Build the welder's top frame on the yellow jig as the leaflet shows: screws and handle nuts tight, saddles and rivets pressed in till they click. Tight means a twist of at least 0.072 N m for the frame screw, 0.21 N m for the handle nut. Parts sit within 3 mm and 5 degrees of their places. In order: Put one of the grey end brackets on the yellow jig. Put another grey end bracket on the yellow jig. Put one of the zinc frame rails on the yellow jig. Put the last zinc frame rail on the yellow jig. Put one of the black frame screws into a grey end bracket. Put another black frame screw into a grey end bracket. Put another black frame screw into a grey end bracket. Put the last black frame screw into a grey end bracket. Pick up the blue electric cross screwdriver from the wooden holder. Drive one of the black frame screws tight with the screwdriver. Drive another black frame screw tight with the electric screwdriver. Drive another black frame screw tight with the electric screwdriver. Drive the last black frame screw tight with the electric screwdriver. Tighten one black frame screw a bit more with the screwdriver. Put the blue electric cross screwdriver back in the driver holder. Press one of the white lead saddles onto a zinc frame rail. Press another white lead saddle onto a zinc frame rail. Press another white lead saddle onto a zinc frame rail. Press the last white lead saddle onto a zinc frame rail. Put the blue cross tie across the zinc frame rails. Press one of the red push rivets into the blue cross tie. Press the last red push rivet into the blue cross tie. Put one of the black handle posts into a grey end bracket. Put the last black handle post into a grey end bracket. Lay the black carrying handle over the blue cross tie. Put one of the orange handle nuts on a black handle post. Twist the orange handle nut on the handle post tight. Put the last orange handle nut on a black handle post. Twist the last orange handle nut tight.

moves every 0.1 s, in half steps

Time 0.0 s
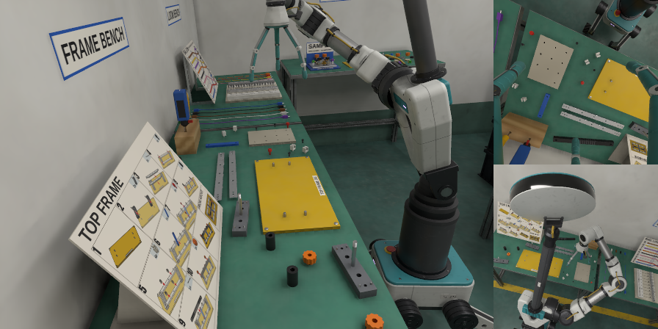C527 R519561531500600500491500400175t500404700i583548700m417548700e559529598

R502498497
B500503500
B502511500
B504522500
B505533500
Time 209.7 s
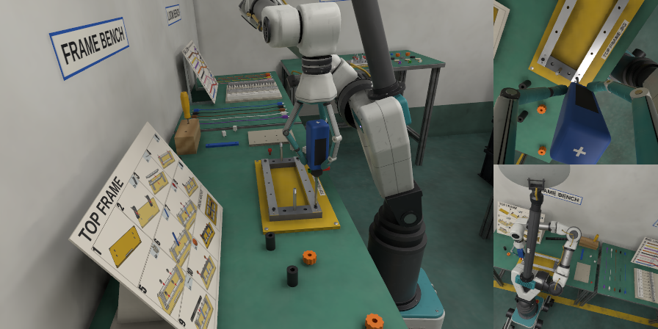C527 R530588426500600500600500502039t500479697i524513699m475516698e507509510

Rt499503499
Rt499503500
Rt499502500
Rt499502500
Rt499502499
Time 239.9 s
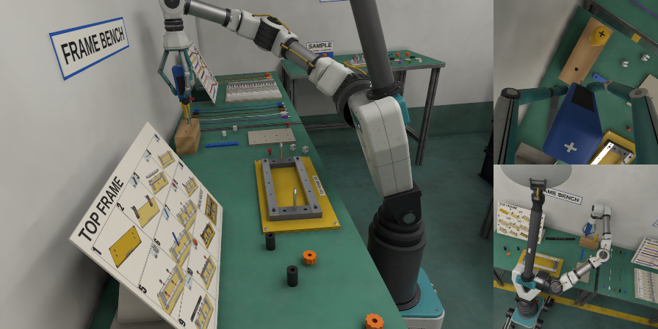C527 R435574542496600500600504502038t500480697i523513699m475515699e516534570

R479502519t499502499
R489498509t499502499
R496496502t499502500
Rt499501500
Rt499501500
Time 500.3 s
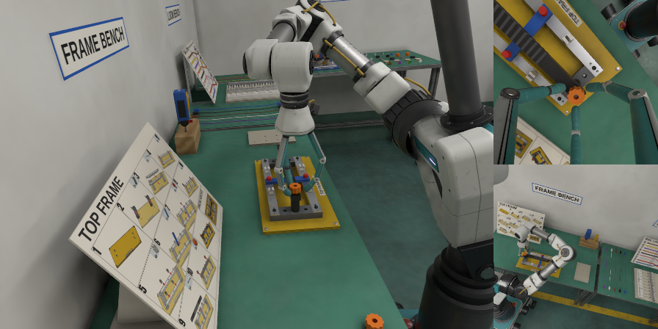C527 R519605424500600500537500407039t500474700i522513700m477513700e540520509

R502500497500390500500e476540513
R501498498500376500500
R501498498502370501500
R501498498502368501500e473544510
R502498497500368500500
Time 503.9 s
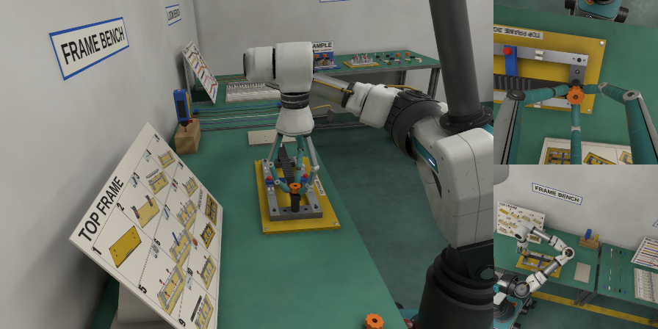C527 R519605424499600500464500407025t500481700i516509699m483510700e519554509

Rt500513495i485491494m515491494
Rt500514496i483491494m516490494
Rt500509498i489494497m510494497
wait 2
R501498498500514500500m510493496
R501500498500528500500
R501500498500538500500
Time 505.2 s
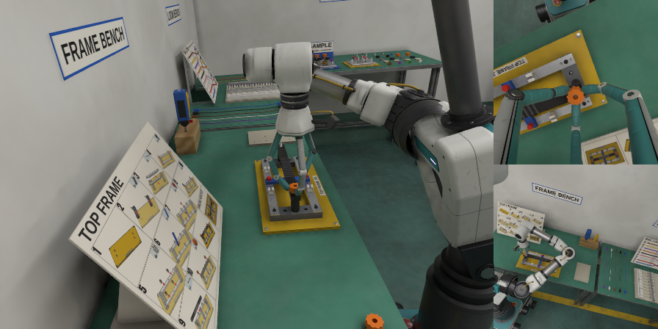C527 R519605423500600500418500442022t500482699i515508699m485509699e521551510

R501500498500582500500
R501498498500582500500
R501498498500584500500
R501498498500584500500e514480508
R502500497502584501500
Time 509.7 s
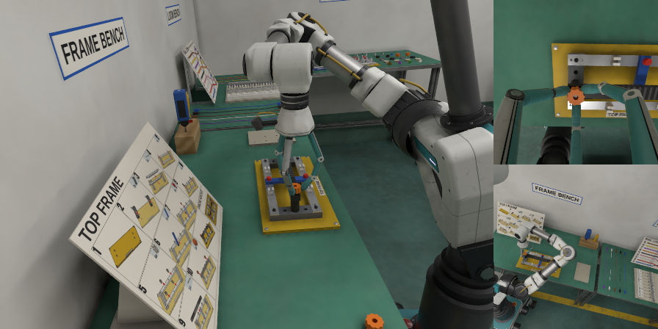C527 R518605424500600501549499587022t500483699i516507698m486510699e534528511

R502498497500528500500
R501498498500516500500
Ri479497494m512486495
hold
hold
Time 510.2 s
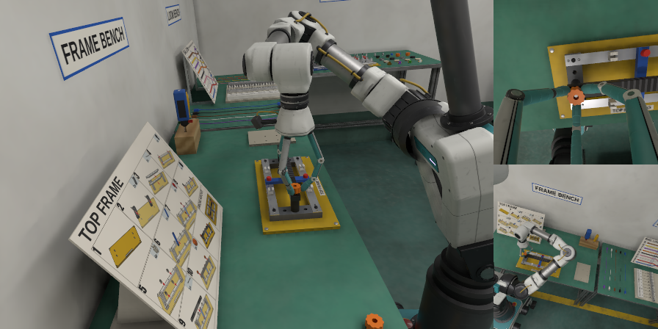C527 R518605424500600500557500582022t500483699i516507699m486510699e534528511

R501498498500504500500t500514495i475495491m516483492
R501498498500508500500t500515495i474495491m517483492
R501498498500514500500
R503498500500518500500i473495490m517482491
R503498500500520500500e509492501
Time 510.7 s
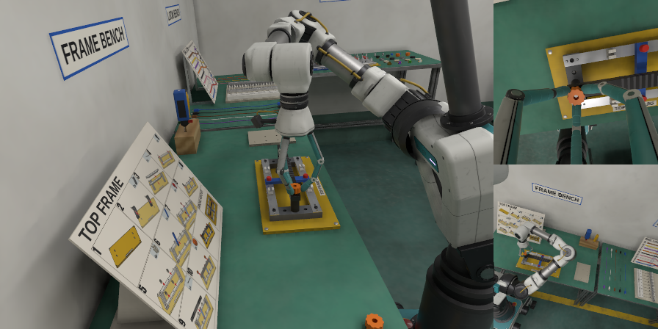C527 R518605424501600500563500578021t500483698i516507699m486510699e535527511

R503498500500522500500
R502498497502522501500
R502498497502520501500
R502498497500518500500i473496491m516482492
R503498500500514500500
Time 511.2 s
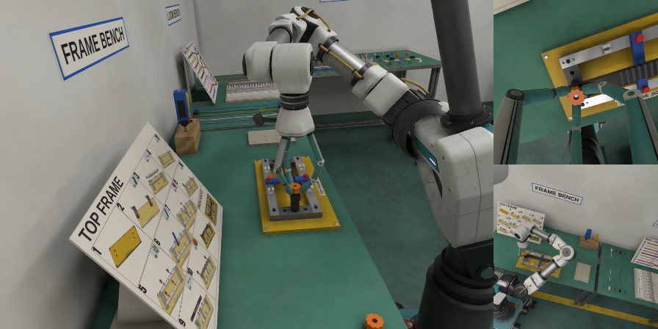C527 R518605424500600500573499569021t500484698i516507699m486510699e536525510

hold
Ri472497491
hold
hold
R502498497500506500500
R502498497500508500500
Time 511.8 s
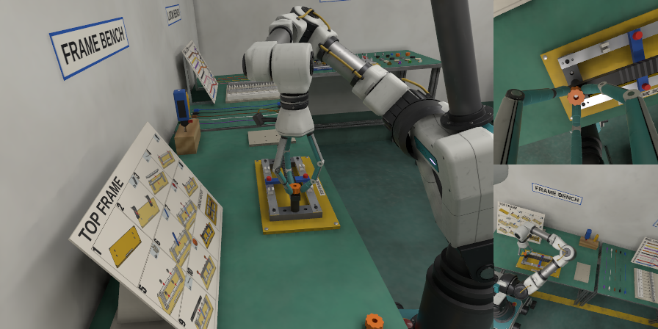C527 R518605425501600500576499566021t500483698i516507699m486510699e536525510

R504498498500512500500t501515495i472498490m516481491
R503498500500516500500
R503498500500518500500
R501498498500518500500
R501498498500516500500t501515495i471498490m515481492
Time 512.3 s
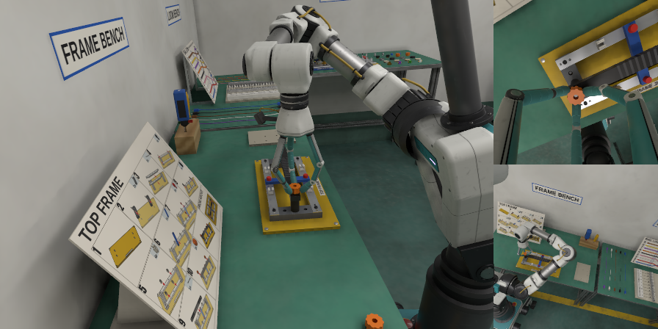C527 R518605425501600500582499557021t500483698i513511698m487509698e537524510

R501498498502512501500t501515495i475493490
R501498498502508501500
Rt501515495i476492490
hold
Ri476491491m513481493
hold
Rt501512497i482493494m511488495
Rt500504499i494498498m503495498
Rt500499500i500501500m499500500
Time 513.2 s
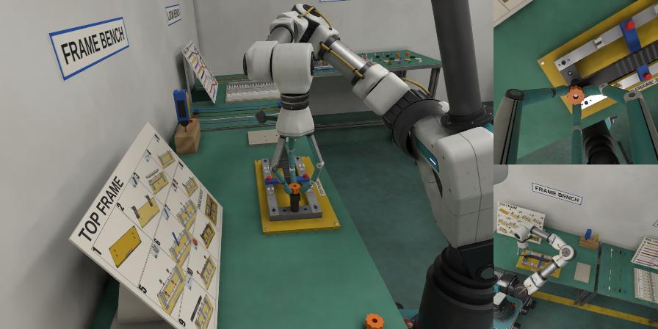C527 R518605425500600500584500554023t500482699i515510699m487510698e537524510

R501498498t500499500i500501500m498500500
Rt500498500i501501500m498500500
Rt500498500i501502500m498500500
Rt500494500i505503500m494503500
Rt500492500i508503500m492504500
Rm493503501
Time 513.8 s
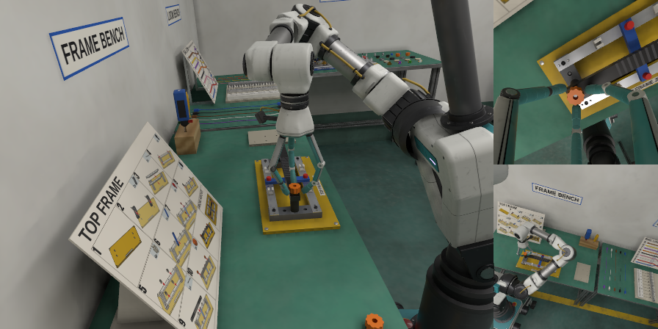C527 R518605425500600501585499553037t500474699i520514699m479513699e537524510

Ri505501501m495502501
Rt500499501
hold
Rt500499500
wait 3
Rt500502500i497498500m502498500
Rt500508500i492495500m507495500
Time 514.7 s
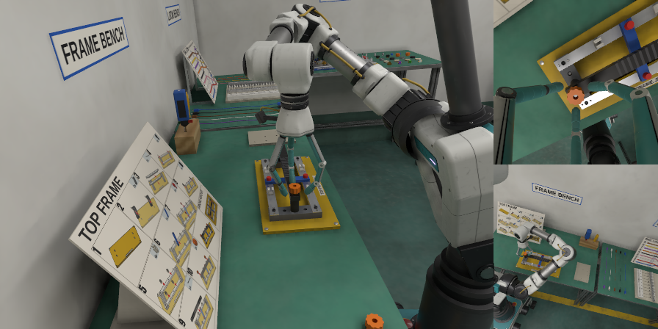C527 R518605425500600501585499553045t500471699i525515700m475515700e537523510

Rt500511500i489493500m510494500
Rt500511500i489494500m511494500
Rt500510500i495497500m505498500
Rt500501500i498499499m501500500
Rt500509497i485491494m513492495
Rt500519492i472483487m526484488
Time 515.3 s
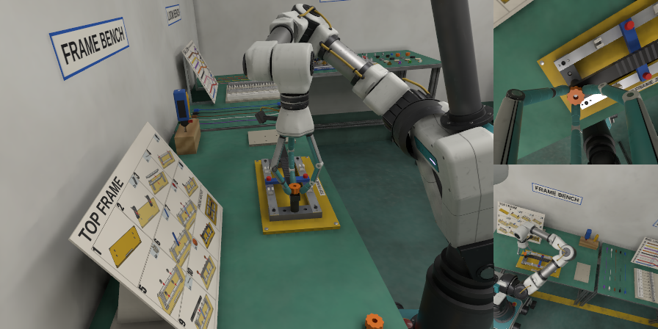C527 R518605425500600501585499553022t500482699i515509700m486508699e537523510

Rt500527488i464479481m534480482
Ri465479482m533481483
Rt500526490
Rm532481484
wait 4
R501494498
hold
hold
R503494500499506502500
R503494500499512502500
R503496500499518502500i466478482
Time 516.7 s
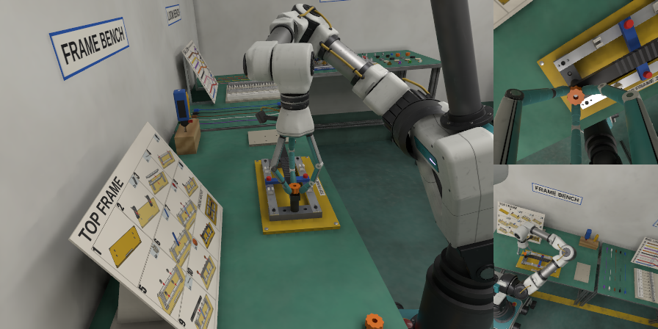C527 R518605425500600500586500551020t500483698i515509699m487508699e537523510

R501496498500524500500
R501496498500528500500
R501496498500528500500e509490501
R501496498500528500500i464481482m530478484
R503494500500528500500
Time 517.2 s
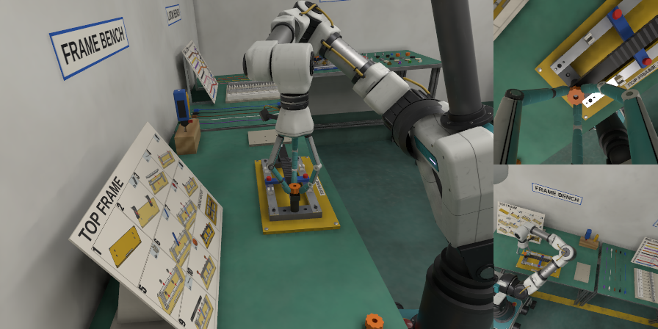C527 R518606425500600500594500535021t500483698i516506699m488510699e538521510

R501496498500524500500t500518494i471488488m520481490
R503496500500518500500t500520493i468488487m521478489
R503496500500512500500t500523492i465487485m524475486
Rt500526490i461486482m527473484
Ri461487482m526472484
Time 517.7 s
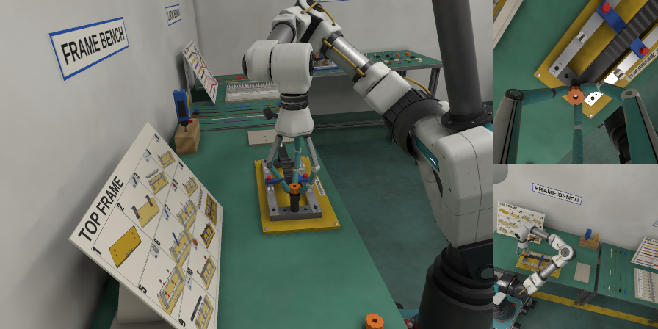C527 R518606425501600500598499521020t500483698i516505699m489511699e539520509

Ri461488482
Ri461489483m526471484
hold
R501494498500506500500i460490482m525470483
R501494498500510500500
R501494498500516503500t501525490i460491482m524468483e498508506
R504494498500522503500e493516507
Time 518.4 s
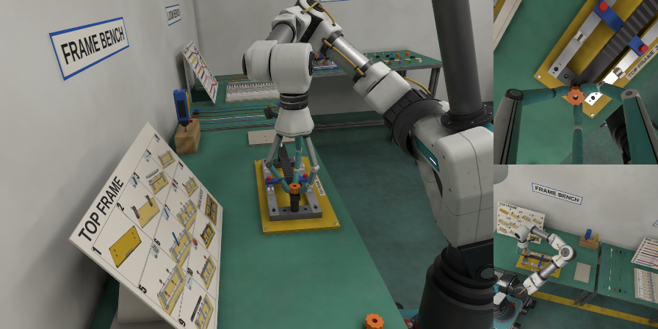C527 R518605425500600500599500517020t500483698i516505699m489511699e539520509

R502496497500526500500t501525490i459492482m524467483
R501496498500528500500
R501494498500528500500t501525491i458494483m523465483
R504494498500526500500
R502494497500522500500t501525490i458495482m522463482
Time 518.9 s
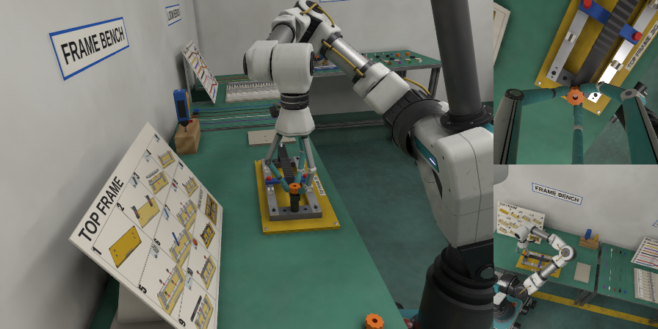C527 R518605425500600500600500500020t500483698i515504699m488511699e539521510

R502494497500518500500
Rt501525490i458497482m522462482
R501494498500508500500t501525491
hold
Rt501526491i458498483
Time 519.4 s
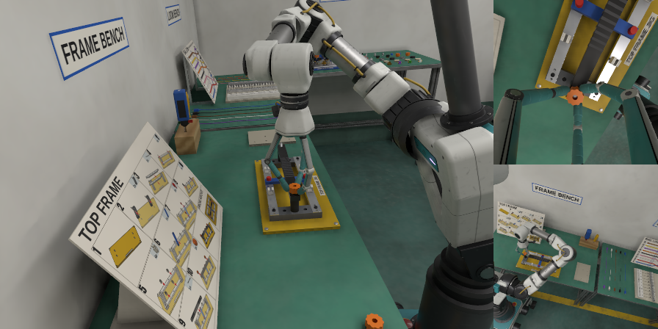C527 R518605425500600500600500491020t500483698i515505699m488511699e539521510

Rt501525491i457499483
Rt501525491
Rt501526490i457500482
R502494497t501526490
Rt501525490i457500482
Rt501525490
Rt501525490
Rt501525491m522461481
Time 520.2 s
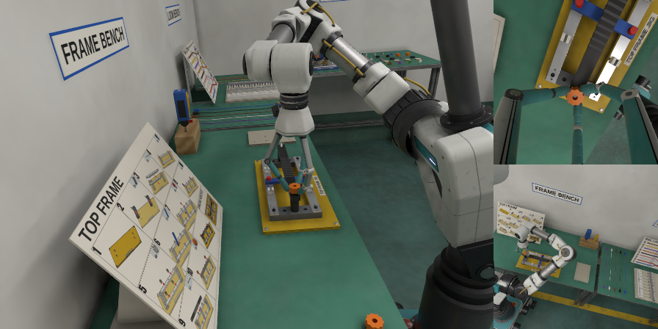C527 R518605425500600500600500491020t500483698i515505699m488511699e539521510

Rt501525491
Rt501525491
Rt501513496i478496493m515482493
Rt500500499i500499500m501500500
Rt500499500i501501500m499500500
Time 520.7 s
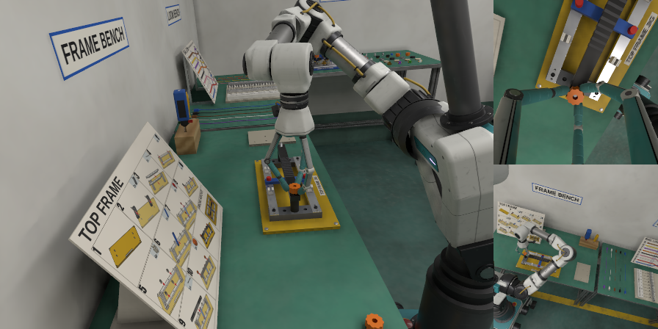C527 R518605425500600500600500491022t500482698i516504700m488512699e539521509

Rt500499500i500502500m498500500
Rt500499500i500502499m497500499
Rt500498500i501502500m497500500
Rt500490500i508508499m490503500
Rt500490501i508508500m490503500
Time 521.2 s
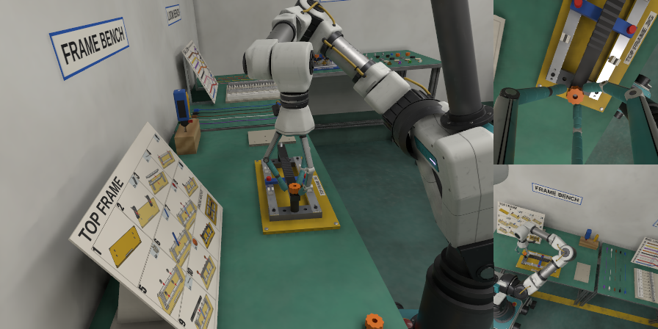C527 R518605425500600500599500490037t500474698i522511699m480514699e539520509

Rt500494501m492502500
Ri502502500m497500500
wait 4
R501500498
hold
hold
